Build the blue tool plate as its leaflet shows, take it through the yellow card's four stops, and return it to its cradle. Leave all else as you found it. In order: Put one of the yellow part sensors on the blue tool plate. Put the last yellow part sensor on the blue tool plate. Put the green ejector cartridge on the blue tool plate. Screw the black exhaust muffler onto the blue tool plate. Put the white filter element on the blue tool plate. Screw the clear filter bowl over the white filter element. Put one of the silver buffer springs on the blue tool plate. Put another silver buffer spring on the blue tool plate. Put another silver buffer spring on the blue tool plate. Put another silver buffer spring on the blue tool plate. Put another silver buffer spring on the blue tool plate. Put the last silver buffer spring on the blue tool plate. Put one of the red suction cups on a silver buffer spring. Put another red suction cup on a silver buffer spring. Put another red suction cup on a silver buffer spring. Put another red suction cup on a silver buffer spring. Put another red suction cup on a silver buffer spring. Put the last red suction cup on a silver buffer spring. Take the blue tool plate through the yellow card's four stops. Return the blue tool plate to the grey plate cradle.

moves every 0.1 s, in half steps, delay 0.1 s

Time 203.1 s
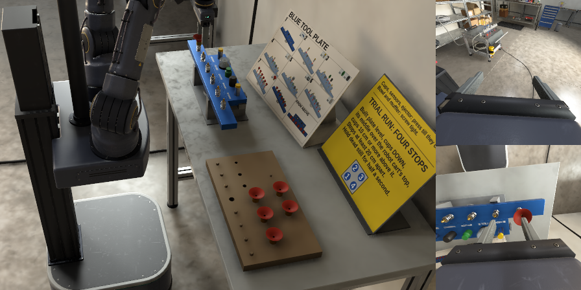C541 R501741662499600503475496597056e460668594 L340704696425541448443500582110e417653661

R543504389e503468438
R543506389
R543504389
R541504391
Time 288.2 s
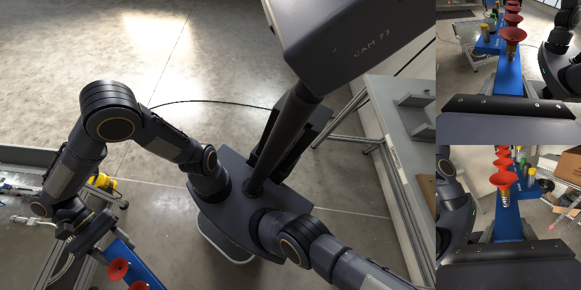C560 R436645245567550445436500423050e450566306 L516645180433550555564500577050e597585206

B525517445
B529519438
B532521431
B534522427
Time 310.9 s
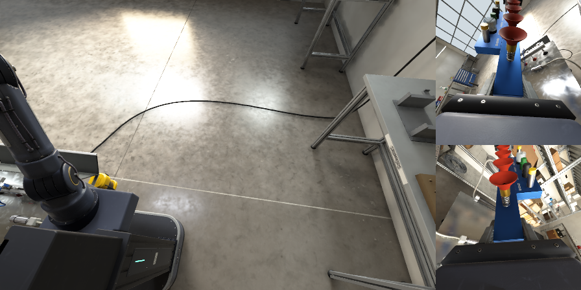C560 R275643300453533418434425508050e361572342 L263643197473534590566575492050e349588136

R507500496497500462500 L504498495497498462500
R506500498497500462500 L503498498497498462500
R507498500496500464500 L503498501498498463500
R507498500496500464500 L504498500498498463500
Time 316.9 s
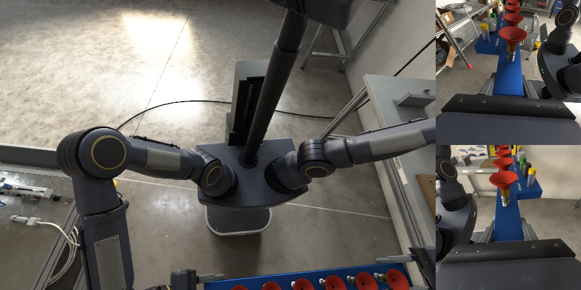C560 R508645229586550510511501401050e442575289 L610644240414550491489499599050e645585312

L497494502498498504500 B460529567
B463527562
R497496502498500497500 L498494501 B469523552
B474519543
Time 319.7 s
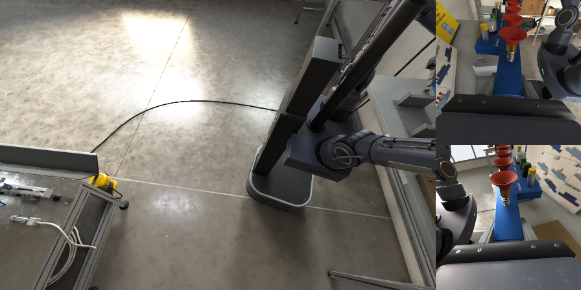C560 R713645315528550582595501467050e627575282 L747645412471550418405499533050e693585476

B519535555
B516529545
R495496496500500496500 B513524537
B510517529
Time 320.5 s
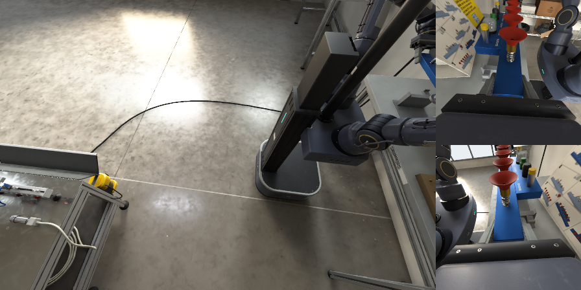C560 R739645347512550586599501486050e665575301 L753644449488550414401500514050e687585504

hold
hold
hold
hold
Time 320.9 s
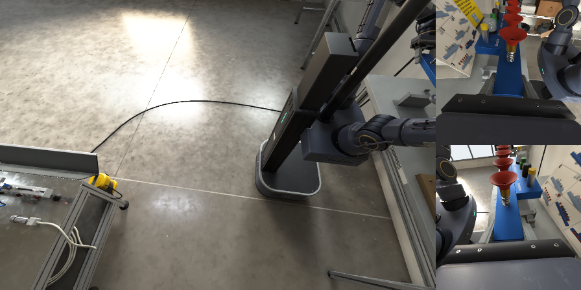C560 R739645346512550586599501486050e665575301 L753644448488550414401500514050e687586504

R503512498 L503512501
R508532497 L507532500
R512552497 L510554501
R511562498 L509564499
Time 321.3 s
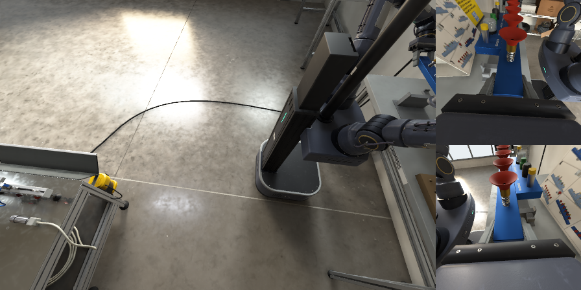C560 R740650346512550586599501486050e668576299 L754649448488550414401500514050e689588505

R506560498 L504560500
R502546499500500496500 L500546500498498501500
R497534499 L496534500
R497528499 L498528501
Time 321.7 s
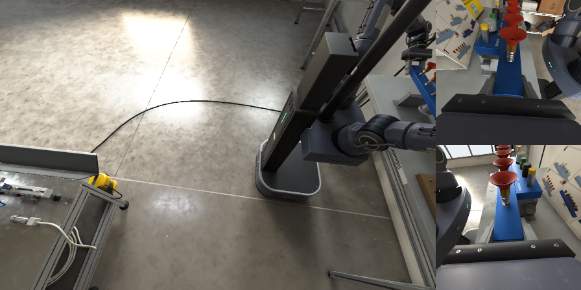C560 R742662346511550586599501487050e674582293 L756662448488549414401500513050e694594509

R497518499 L498516501e507518510
R499508498 L498506501e503512508
L497500499e500506504
hold
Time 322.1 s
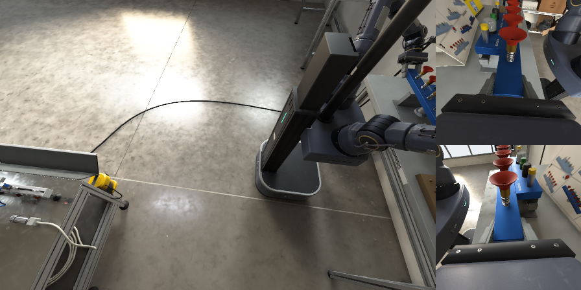C560 R742666346511550586599501487050e676585292 L756666448488549414401500513050e695597510

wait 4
L498494501
R498494501
hold
hold
hold
R498500497500500496500 L498504497498498501500
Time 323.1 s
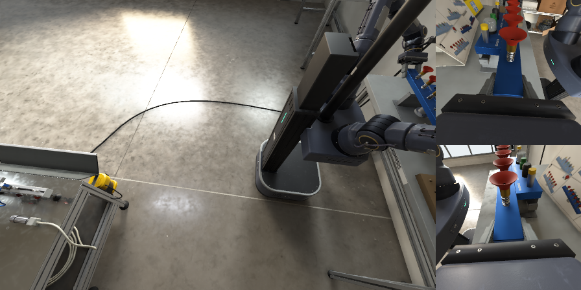C560 R742666346511550586599501487050e676585292 L756666448488549414401500513050e695598511

R500504496498500497500 L497512495497498502500
R500506496498500497500 L498518497497498502500
R499504498497500495500 L497516499496498500500
R498502501 L497510502
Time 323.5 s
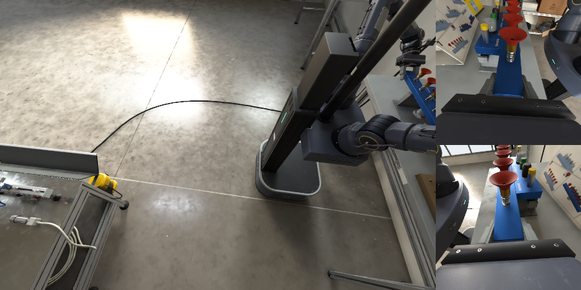C560 R742668345511552585599501487050e677585292 L756669448488548413401500513050e697600512

R498500504 L498502504
L499498503
R499498503 L499498503
R499502503502500496500 L498498504501498502500
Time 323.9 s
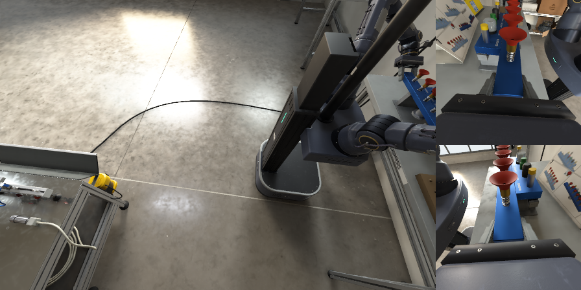C560 R742669346511552585599500487050e677585291 L756671448488547413401500513050e697601512

R499508503 L498498504
R498510501504500495500 L498498501504498502500
R498512501504500495500 L498498501
R497508499 L497498499
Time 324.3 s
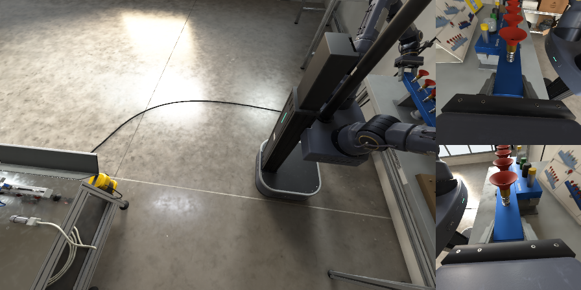C560 R742671346511550586599500487050e678587290 L756671448488549414401500513050e697601512

R499502498 L497500499
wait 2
L497498499
R498502501500500500524 L497500499500500500524
hold
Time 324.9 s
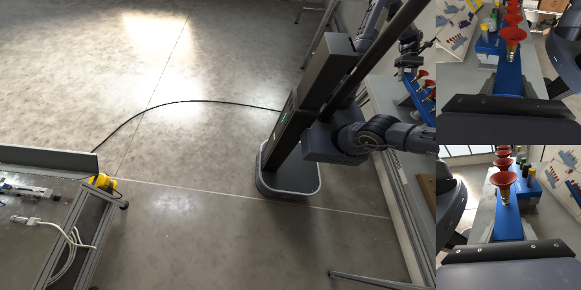C560 R742672346511550586599500487050e679588289 L756671448489549414401500513050e697601512

hold
R498500501
hold
hold
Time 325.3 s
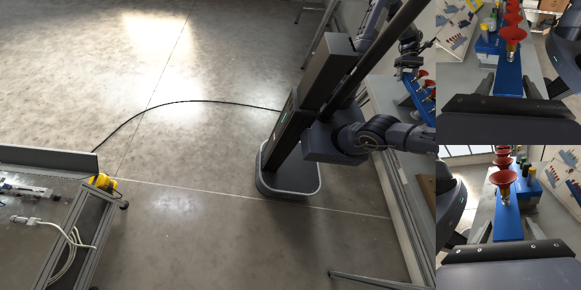C560 R742672346511550586599500487074e679589289 L756672448489549414401500513070e697601512

R498496497 L498496501
R495488482 L501488516
R493478464 L503478534
R490466444 L505466556
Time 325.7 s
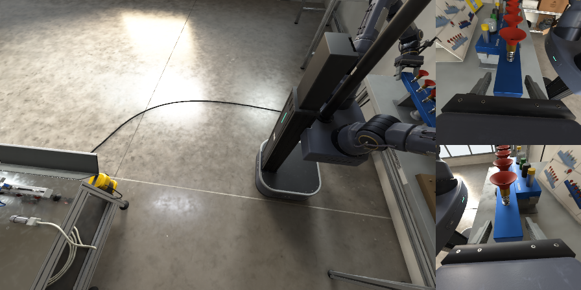C560 R742671344511550586599500487074e679588289 L756670450488549414401500513074e697600512

R491458430e471490500 L508458571e483496504
R488456422 L508454578e487500506
R487456425 L507456574e492502505
R490462440 L506464561
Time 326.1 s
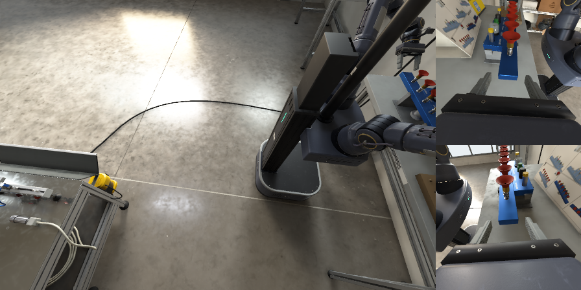C560 R740662329512550586599500487074e673585290 L758662465489549414401500513074e694599512

R494472454 L505474544
R496486476 L501486523
hold
L497498499
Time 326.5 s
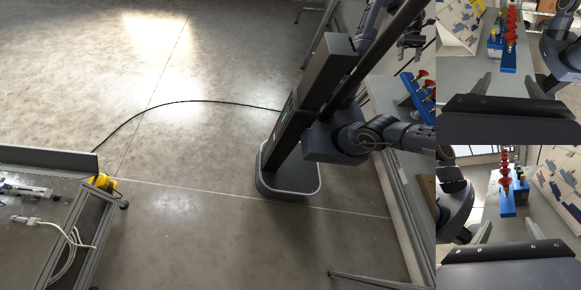C560 R739658321512550586599500487074e670584290 L759657473489549414401500513074e693599513

hold
R497498499
hold
hold
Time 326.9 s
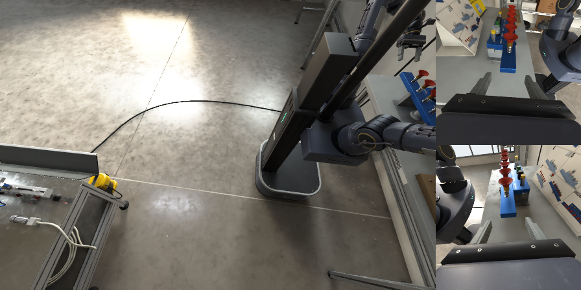C560 R739658321511550586599500487074e670584290 L759657473488549414401500513074e693599513

hold
hold
hold
hold
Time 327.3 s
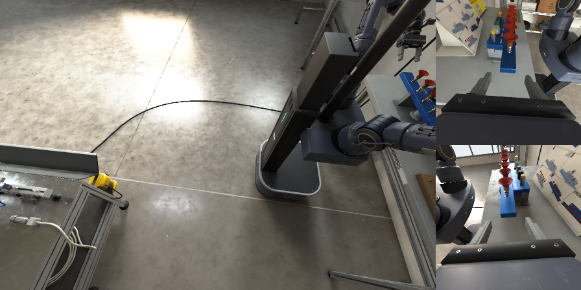C560 R739658321511550586599500487074e670584290 L759657473488549414401500513074e693599513

done
